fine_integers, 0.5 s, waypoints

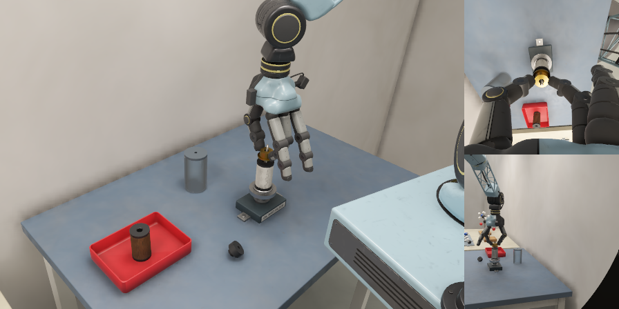R 469 151 974, 0 0 -100, -99 -12 1, 24, tips 0 -25 175, 30 101 174, 0 22 178, -30 99 175. Camera -181 629 1453, 73 -43 -53, -48 -87 5
46941,15053,97376,23469,-20798,-24,2363,0,-2474,17536,3034,10079,17417,0,2219,17795,-3034,9949,17483

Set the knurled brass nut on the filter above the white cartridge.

46901,14998,96179,23473,-20793,-13,881,0,-1403,17156,3034,10069,17425,0,516,17174,-3034,9926,17496
